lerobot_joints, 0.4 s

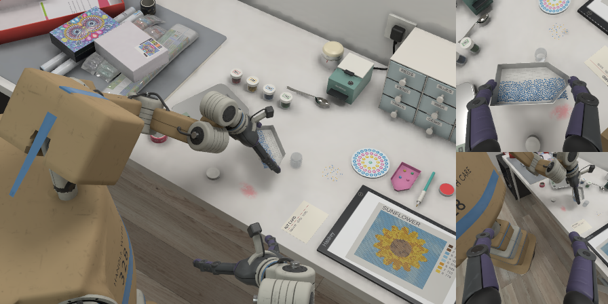R joints 92 40 -56 111 -73 38 167, 316 -79 311, -25 74 -63, 97 24 -9, 126, tips 0 -74 146, 0 74 147. L joints 35 33 -45 111 84 -107 57, 484 352 81, 54 14 -83, 12 -99 -9, 125, tips 0 71 147, 0 -70 147. Torso joints 415. Camera 151 -802 1501, 13 62 -77, 98 -19 1
{"right_j1.pos": 91.8, "right_j2.pos": 40.2, "right_j3.pos": -56.2, "right_j4.pos": 110.7, "right_j5.pos": -73.4, "right_j6.pos": 38.0, "right_j7.pos": 167.0, "right_grip.pos": 100, "right_thumb_x.pos": 0.0, "right_thumb_y.pos": -74.4, "right_thumb_z.pos": 146.1, "right_index_x.pos": 0.0, "right_index_y.pos": 73.6, "right_index_z.pos": 146.7, "left_j1.pos": 35.2, "left_j2.pos": 33.0, "left_j3.pos": -44.7, "left_j4.pos": 110.9, "left_j5.pos": 83.8, "left_j6.pos": -107.0, "left_j7.pos": 57.1, "left_grip.pos": 99, "left_thumb_x.pos": 0.0, "left_thumb_y.pos": 71.1, "left_thumb_z.pos": 146.7, "left_index_x.pos": 0.0, "left_index_y.pos": -70.3, "left_index_z.pos": 146.9, "t1.pos": 415.0}

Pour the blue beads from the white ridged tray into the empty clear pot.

{"right_j1.pos": 91.7, "right_j2.pos": 40.3, "right_j3.pos": -56.1, "right_j4.pos": 110.7, "right_j5.pos": -73.4, "right_j6.pos": 38.1, "right_j7.pos": 167.1, "right_grip.pos": 100, "right_thumb_x.pos": 0.0, "right_thumb_y.pos": -74.4, "right_thumb_z.pos": 146.1, "right_index_x.pos": 0.0, "right_index_y.pos": 73.6, "right_index_z.pos": 146.8, "left_j1.pos": 31.5, "left_j2.pos": 23.9, "left_j3.pos": -24.0, "left_j4.pos": 102.4, "left_j5.pos": 79.4, "left_j6.pos": -103.8, "left_j7.pos": 38.1, "left_grip.pos": 87, "left_thumb_x.pos": 0.0, "left_thumb_y.pos": 56.4, "left_thumb_z.pos": 150.2, "left_index_x.pos": 0.0, "left_index_y.pos": -47.7, "left_index_z.pos": 151.7, "t1.pos": 415.2}
